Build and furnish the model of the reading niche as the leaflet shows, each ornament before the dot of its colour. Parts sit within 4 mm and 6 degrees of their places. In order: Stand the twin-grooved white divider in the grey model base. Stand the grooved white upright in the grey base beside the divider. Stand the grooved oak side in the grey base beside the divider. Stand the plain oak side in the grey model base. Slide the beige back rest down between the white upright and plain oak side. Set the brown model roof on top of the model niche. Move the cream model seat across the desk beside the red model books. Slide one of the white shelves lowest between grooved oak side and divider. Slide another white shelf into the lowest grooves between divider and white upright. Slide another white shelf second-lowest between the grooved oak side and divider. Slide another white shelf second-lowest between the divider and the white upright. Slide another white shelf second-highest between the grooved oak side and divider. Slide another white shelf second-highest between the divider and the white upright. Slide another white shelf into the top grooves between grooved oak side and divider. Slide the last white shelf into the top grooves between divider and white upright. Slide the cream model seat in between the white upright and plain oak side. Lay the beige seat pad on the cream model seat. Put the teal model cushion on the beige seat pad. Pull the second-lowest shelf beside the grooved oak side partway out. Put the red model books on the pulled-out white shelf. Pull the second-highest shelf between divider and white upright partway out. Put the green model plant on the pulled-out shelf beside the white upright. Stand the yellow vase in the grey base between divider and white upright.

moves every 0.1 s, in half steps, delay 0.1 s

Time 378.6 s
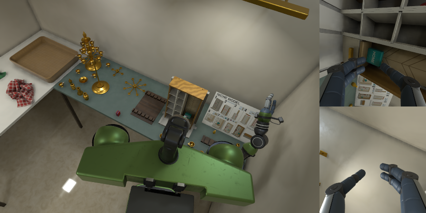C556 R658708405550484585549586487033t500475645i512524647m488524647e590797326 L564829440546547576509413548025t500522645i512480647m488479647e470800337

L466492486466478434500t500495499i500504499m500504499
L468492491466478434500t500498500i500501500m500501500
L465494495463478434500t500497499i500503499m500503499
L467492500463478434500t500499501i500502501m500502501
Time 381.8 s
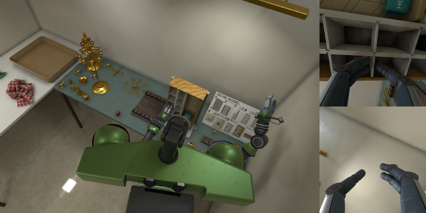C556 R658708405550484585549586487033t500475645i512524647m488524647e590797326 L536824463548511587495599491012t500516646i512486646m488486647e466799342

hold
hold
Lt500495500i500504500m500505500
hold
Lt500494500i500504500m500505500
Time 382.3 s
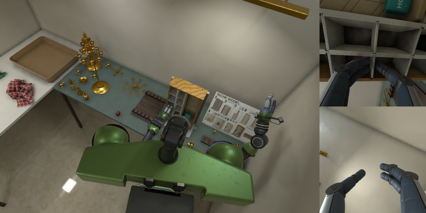C556 R658708405550484585549586487033t500475645i512524647m488524647e590797326 L536824463548511587495599491011t500515646i512486646m488486647e466799342

Lt500494500i500505500m500505500
Lt500494500m500505500
Lt500498499i500501500m500501499
Lt500496498i500502499m500503498
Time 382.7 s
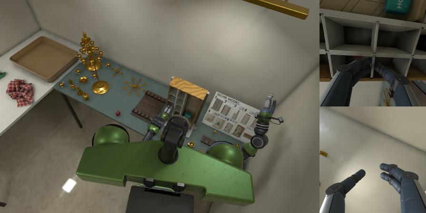C556 R658708405550484585549586487033t500475645i512524647m488524647e590797326 L536824463548511587495599491002t500510647i512490647m488491648e466799342

hold
L494498494
L489498484t500497498
L484498473
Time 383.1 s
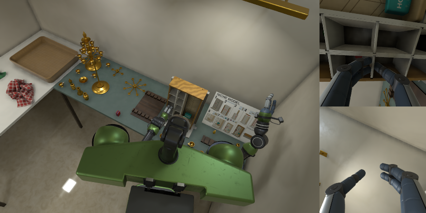C556 R658708405550484585549586487033t500475645i512524647m488524647e590797326 L536824463548511587495599491002t500509646i512490647m488490647e465799341

L481498467
L480498464
L480500464
L481500469
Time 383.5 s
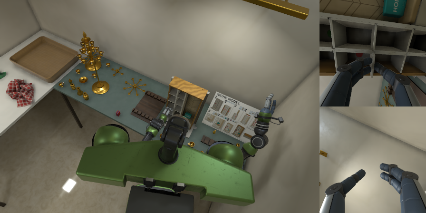C556 R658708405550484585549586487033t500475645i512524647m488524647e590797326 L533824458548511587495599491002t500510645i512490647m488491647e462800336

L486500477
L490498486
L494498491
hold
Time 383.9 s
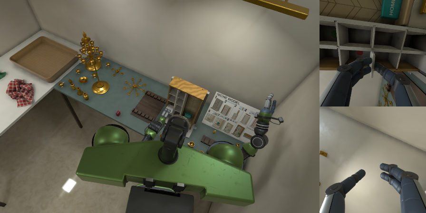C556 R658708405550484585549586487033t500475645i512524647m488524647e590797326 L531824455548511587495599491002t500510645i512490647m488491647e461800333

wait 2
Lt500498499m500502499
L498498496t500499500i500501500m500501500
L496500495t500501500i500499500m500499500
Lt500502500i500497500m500498500
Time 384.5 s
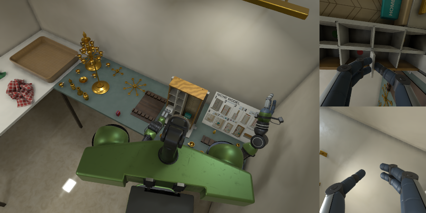C556 R658708405550484585549586487033t500475645i512524647m488524647e590797326 L531824454548511587495599491003t500511646i512490647m488490647e461801333

L496498495t500503500i500496500m500496500
L496498495t500504500i500495500m500495500
L496498495t500512500i500489500m500488500
L495498492t500514500i500486500m500486500
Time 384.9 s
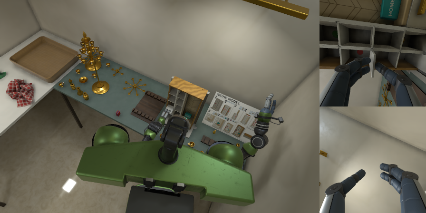C556 R658708405550484585549586487033t500475645i512524647m488524647e590797326 L531824454548511587495599491010t500514646i512486647m488486647e460801332

L487498480t500512500i500489500
L473500464502500501500
L441506466500508514500
L412514478503516530500
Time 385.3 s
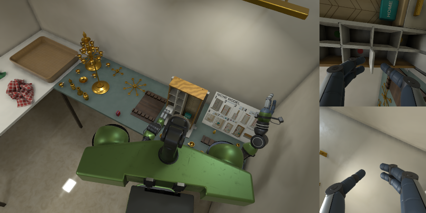C556 R658708405550484585549586487033t500475645i512524647m488524647e590797326 L528825450548511587494599491036t500527646i512474647m488474647e459801330

L386520502503524544500
L372526519502528553500
L367526528502530558500
L364526528501532562500
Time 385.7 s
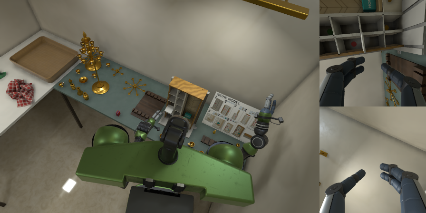C556 R658708405550484585549586487033t500475645i512524647m488524647e590797326 L508829451556525579465594495037t500527646i512474647m488473647e457801325

L362524525501532562500
L360524521501532562500
L359526518500532561500
L361526519501532559500
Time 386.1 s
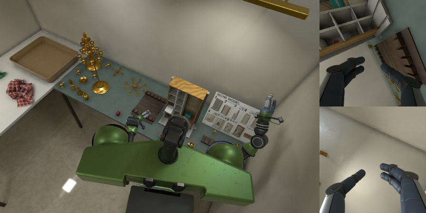C556 R658708405550484585549586487033t500475645i512524647m488524647e590797326 L485833455558544568435576506037t500528646i512474647m488473647e458801329

L362526520500532561500
L365526524500532561500
L365526524500532561500
L365524524498532560500
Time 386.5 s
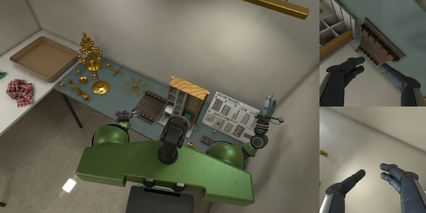C556 R658708405550484585549586487033t500475645i512524647m488524647e590797326 L463838458552563558416550520037t500528646i512474647m488473647e457800337

L364520521498532560500
L363516518498532560500
L367512516499532558500
L376512514498530556500
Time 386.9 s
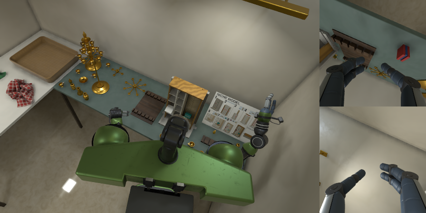C556 R658708405550484585549586487033t500475645i512524647m488524647e590797326 L443842461540577549409525534037t500528646i512474647m488473647e455800342

L402518514499524547500
L431522516500518533500
L464522513500510519500
L483516508501504510500
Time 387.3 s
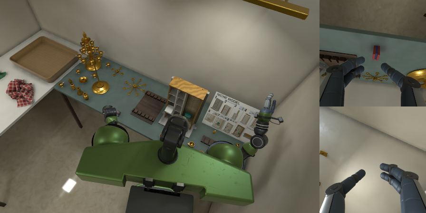C556 R657708405550484585549586487033t500475645i512524647m488524647e590797326 L427845464526586544412502547037t500528646i512474647m488473647e452798348

hold
L500504500
hold
hold
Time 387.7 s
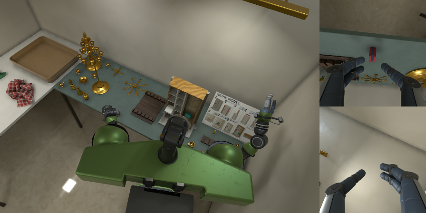C556 R658708405550484585549586487033t500475645i512524647m488524647e590797326 L426847465524587544412500547037t500528646i512474647m488473647e452798348

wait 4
L501500498
hold
hold
hold
L504514505
L509530513
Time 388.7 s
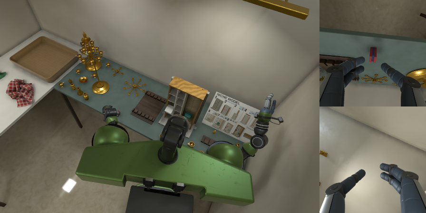C556 R658708405550484585549586487033t500475645i512524647m488524647e590797326 L426847465524587544412500547037t500528646i512474647m488473647e452798348

L515548521
L516556527
L515552526
L511544521
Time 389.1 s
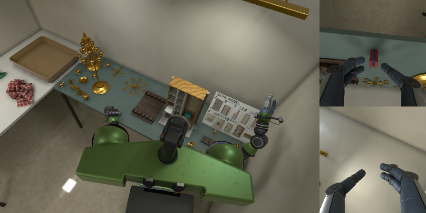C556 R658708405550484585549586487033t500475645i512524647m488524647e590797326 L429856469524587544412500547037t500528646i512474647m488473647e452797353

L509530513
L505518508
hold
hold
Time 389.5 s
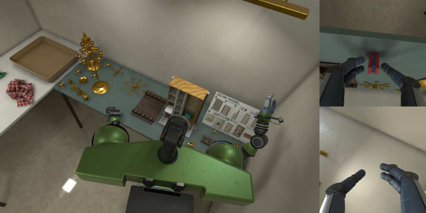C556 R658708405550484585549586487033t500475645i512524647m488524647e590797326 L430860471524587544412500547037t500528646i512474647m488473647e452797355

L500500500
hold
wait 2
Lt500495500i500505500m500504500
Lt500494500m500505500
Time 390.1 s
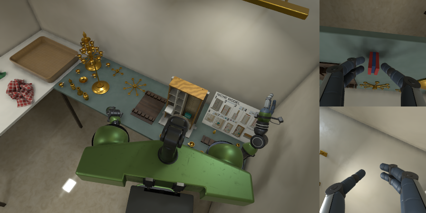C556 R658708405550484585549586487033t500475645i512524647m488524647e590797326 L430860471524587544412500547037t500528646i512474647m488473647e452797355

Li500505500m500505500
Lt500494500i500506500m500505500
Lt500494500i500506500m500505500
Lt500494500i500506500m500505500
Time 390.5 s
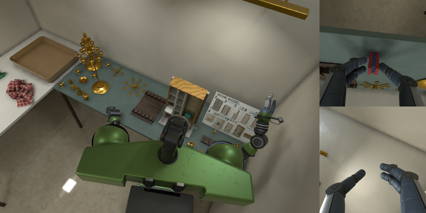C556 R658708405550484585549586487033t500475645i512524647m488524647e590797326 L430860471524587544412500547023t500520646i512480647m488479647e452797355

Lt500494500i500506500m500505500
Lt500498499i500502499m500501499
L499500497t500495498i500504498m500503499
Lt500493497i500505498m500504498
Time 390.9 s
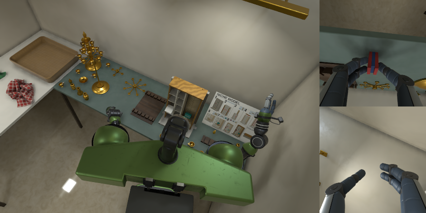C556 R658708405550484585549586487033t500475645i512524647m488524647e590797326 L430860471524587544412500547019t500518646i512482647m488482647e452797355

L499496497
L499482497m500505499
L501462498i500506498
L508440498
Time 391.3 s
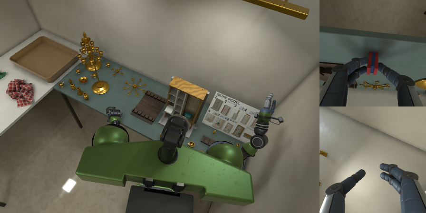C556 R658708405550484585549586487033t500475645i512524647m488524647e590797326 L430859471524587544412500547018t500517646i512482647m488482647e452797355

L524428496
L559426492
L595432488498502499500
L621442484
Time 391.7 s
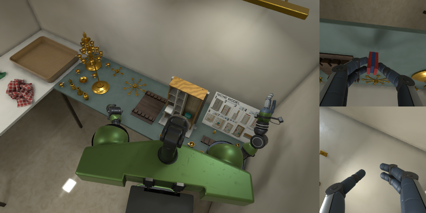C556 R657708405550484585549586487033t500475645i512524647m488524647e590797326 L434850471524587544412500547018t500517646i512483647m488482647e453797353

L630448480
L631448478
L633444477498500499500
L630440477
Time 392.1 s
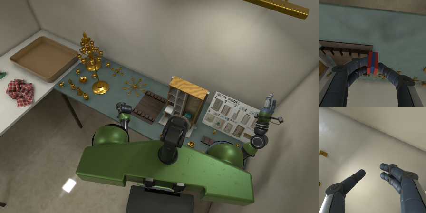C556 R658708405550484585549586487033t500475645i512524647m488524647e590797326 L457839468524587543412501548018t500517646i512483647m488482647e459798349

L628436476
L627434478500502500500
L624434479
L626434480501502498500
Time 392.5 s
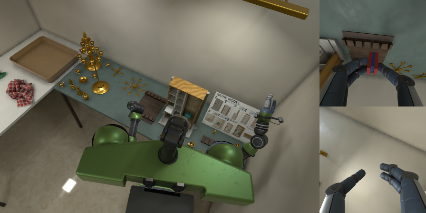C556 R658708405550484585549586487033t500475645i512524647m488524647e590797326 L478829464524587543412500548018t500517646i512483647m488482647e463798350

L626434480
L629436479
L628440476
L628442472501500498500
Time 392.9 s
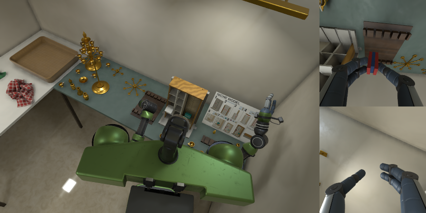C556 R658708405550484585549586487033t500475645i512524647m488524647e590797326 L497820462524587543412501548018t500517646i512483647m488482647e468797353

L629448467
L624454464
L616464466500502500500
L593486480
